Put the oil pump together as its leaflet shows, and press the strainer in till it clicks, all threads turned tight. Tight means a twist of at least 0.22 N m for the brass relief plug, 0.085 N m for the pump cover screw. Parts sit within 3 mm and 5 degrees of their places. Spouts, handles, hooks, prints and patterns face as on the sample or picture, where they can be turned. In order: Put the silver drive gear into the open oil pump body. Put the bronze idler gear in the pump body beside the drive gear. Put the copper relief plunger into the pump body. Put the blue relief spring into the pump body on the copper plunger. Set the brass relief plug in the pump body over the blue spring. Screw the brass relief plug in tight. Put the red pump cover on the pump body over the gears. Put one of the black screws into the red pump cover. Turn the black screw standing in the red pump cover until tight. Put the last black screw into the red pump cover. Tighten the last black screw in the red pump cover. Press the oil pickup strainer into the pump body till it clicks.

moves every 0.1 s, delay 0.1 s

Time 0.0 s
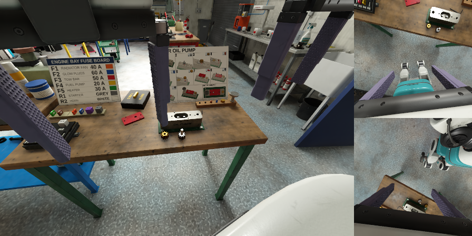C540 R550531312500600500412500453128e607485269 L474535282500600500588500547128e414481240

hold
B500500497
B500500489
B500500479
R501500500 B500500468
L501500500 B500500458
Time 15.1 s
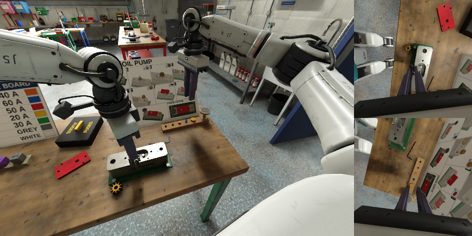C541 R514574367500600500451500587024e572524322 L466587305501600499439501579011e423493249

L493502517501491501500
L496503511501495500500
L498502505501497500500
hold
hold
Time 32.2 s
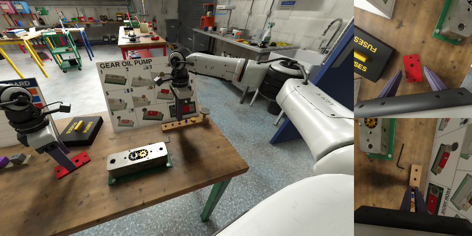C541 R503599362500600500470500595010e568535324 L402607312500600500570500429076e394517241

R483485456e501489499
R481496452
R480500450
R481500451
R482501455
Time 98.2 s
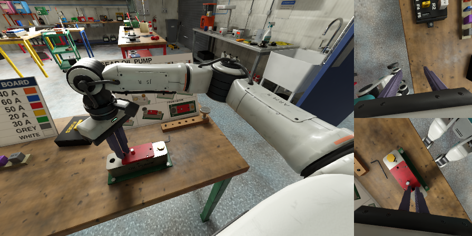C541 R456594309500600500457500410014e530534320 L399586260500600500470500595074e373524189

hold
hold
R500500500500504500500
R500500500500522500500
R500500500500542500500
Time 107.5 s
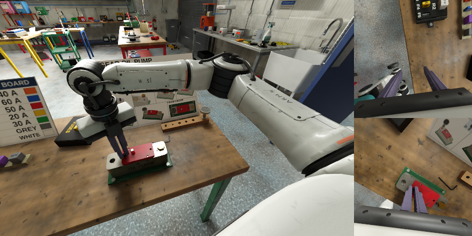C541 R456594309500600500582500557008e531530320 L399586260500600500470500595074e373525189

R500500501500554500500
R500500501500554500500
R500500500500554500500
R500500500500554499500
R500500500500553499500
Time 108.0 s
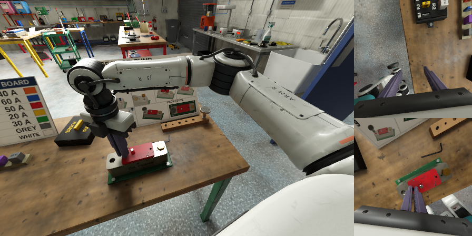C541 R456594309499600500591500458008e531528320 L399586260500600500470500595074e373524189

R500500500500550500510
R500500500500532500506
R500500500500511500500
R500500500500502500500
hold
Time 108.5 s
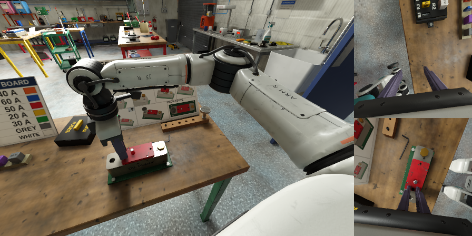C541 R456594309500600500543500410018e531527320 L399586260500600500470500595074e373524189

hold
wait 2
R500500500500477500500
R500500500500454500500
R500500500500447500500
R500500500500446500500
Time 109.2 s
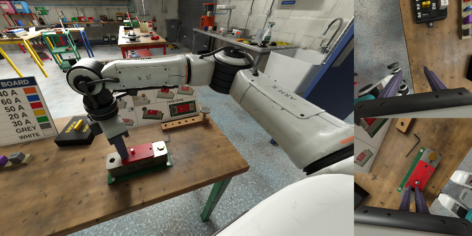C541 R456594309500600500571500430014e531528320 L399586260500600500470500595074e373524189

R500500500500446500500
R500500500500446500500
R500500500501446500500
R500500500500446501500
R500500500500446501500
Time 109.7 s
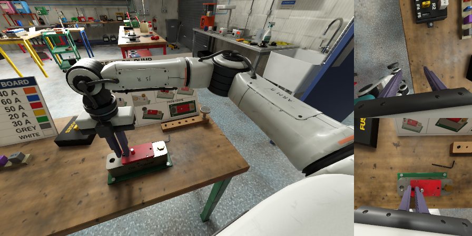C541 R456594309500600500597500525014e530529320 L399586260500600500470500595074e373524189

R500500501500446500500
R500500500500446500500
R500500500500446500500
R500500500500446500500
R500500500500446500500
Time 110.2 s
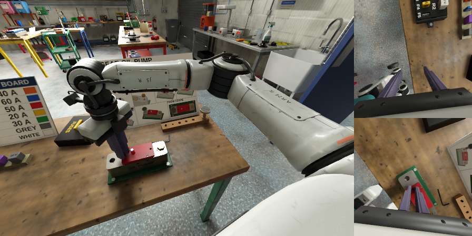C541 R456594309500600500527500596014e531531320 L399586260500600500470500595074e373524189

R500500500500446500500
R500500500500446501500
R500501500500446501500
R500501500500446500500
R500500500500446500500
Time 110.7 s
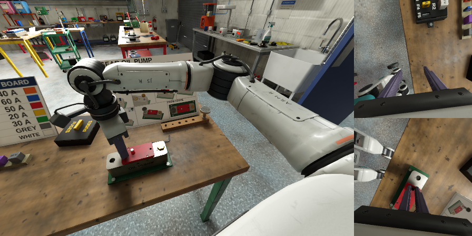C541 R456594309499600500431500572014e531532321 L399586260500600500470500595074e373524189

R500499500500446500500
R500500500501446500500
R500500500501446500500
R500500500500446500500
R500500500500446500500
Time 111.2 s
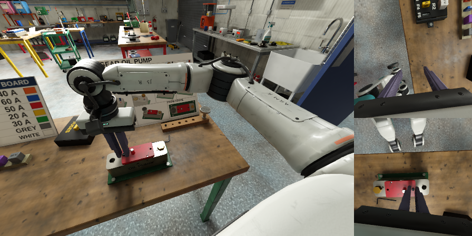C541 R456594309500600500403500477014e530533320 L399586260500600500470500595074e373524189

R500500500500446500500
R500500500500450500500
R500500500500469500500
hold
hold
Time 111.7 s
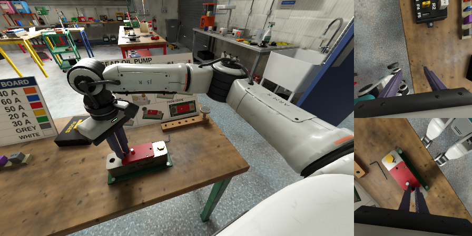C541 R456594309500600500456499410014e530534320 L399586260500600500470500595074e373524189

R500500500500500500486
hold
hold
hold
R500500500500504500500
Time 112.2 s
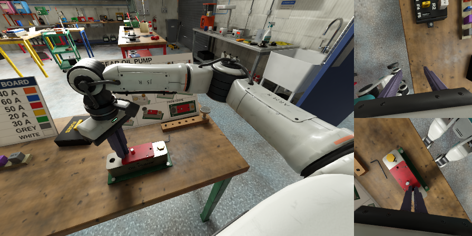C541 R456594309500600499457499409008e530534320 L399586260500600500470500595074e373524189

R500500500500523500500
R500500500500543500500
R500500500500551499500
R500500500500553499500
R500500500500554500500e501494500
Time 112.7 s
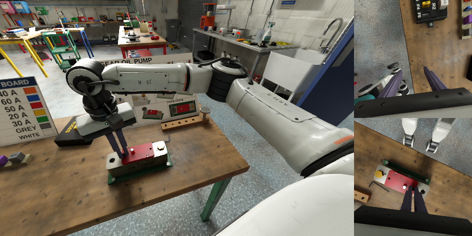C541 R456594309500600500411500454008e530534320 L399586260500600500470500595074e373524189

R500500500500554501500
R500500500500554500500
R500500500500554500500
R500500500500554500500
R500500500500554500500
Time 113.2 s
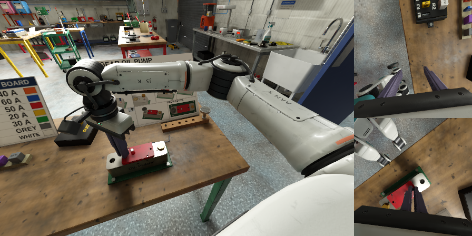C541 R456594309500600500415500553008e530532320 L399586260500600500470500595074e373524189

R500500500500554500500
R500500500500554500500
R500500500500554500500
R500500500500554500500
R500500500500554500500
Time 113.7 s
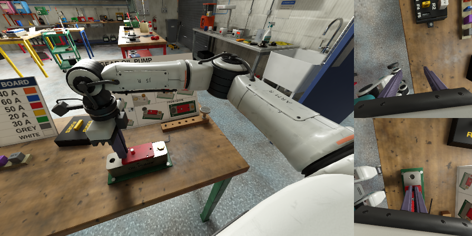C541 R456594309500600500502500600008e530531320 L399586260500600500470500595074e373524189

R500500500500554500500
R500500501500554500500
R500500501500554500500
R500500501500554500500
R500500500500554500500
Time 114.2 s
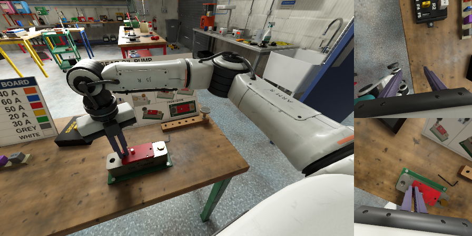C541 R456594309500600500587500549008e530530320 L399586260500600500470500595074e373524189

R500500500500554500500
R500500500500554500500
R500500501500554500500
R500500501500554500500
R500500501500554500500
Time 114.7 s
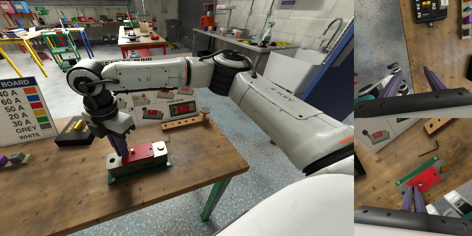C541 R456594309500600500586500450008e531529320 L399586260500600500470500595074e373524189

R500500500500550500510
R500500500500531500506
R500500500500511500500
hold
R500500501500500500500
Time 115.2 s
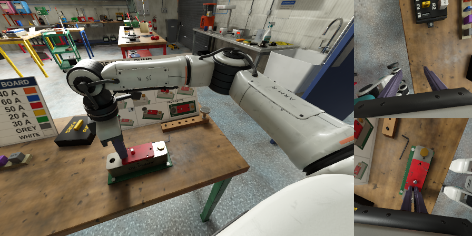C541 R456594309500600500543500410014e531528320 L399586260500600500470500595074e373524189

R500500500
hold
hold
hold
R500500500500477500500
R500500500500454500500
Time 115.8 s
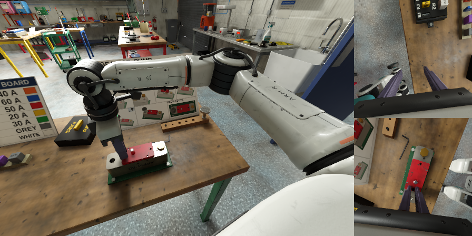C541 R456594309500600500548500412014e531528320 L399586260500600500470500595074e373524189

R500500500500447500500
R500500500500446500500
R500500500500446500500
R500501500500446500500
R500501500500446501500
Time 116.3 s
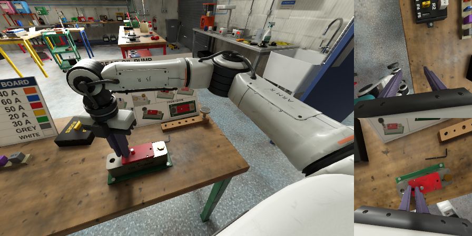C541 R456594309500600500600500495014e530530320 L399586260500600500470500595074e373524189

R500500500500446501500
R500499500501446500500
R500500500501446500500
R500500500500446500500
R500500501500446500500
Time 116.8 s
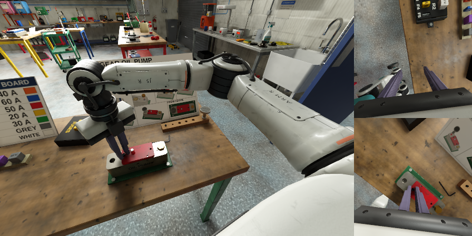C541 R456594309500600500555500583014e530531320 L399586260500600500470500595074e373524189

R500500500500446500500
R500500499500446500500
R500500500500446500500
R500500500500446500500
R500500500500446500500
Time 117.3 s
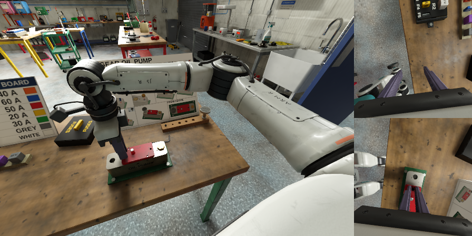C541 R456594309500600500456500590014e530532320 L399586260500600500470500595074e373524189

R500500500500446500500
R500500500500447500500
R500500500500447500500
R500500500500446500500
R500500500500446500500
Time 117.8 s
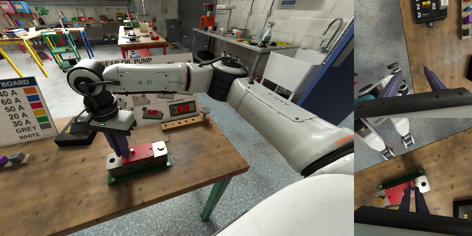C541 R456594309500600500400500509014e530533320 L399586260500600500470500595074e373524189

R500500500500446500500
R500500500500446500500
R500500500500446500500
R500500500500450500500
R500500500500469500500
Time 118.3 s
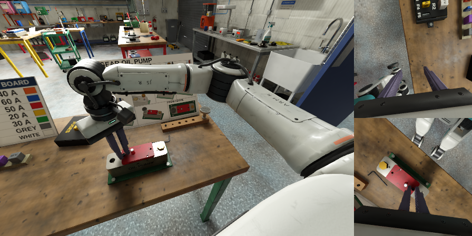C541 R456594309500600499441499419014e530534320 L399586260500600500470500595074e373524189

R500501500500489500500
hold
R500500500501501500486
hold
R500500500500500500500
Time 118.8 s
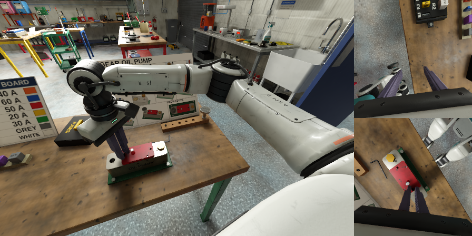C541 R456594309500600500457500410014e530534320 L399586260500600500470500595074e373524189

hold
hold
hold
R500500500500504500500
R500500500500522500500
R500500500500542500500
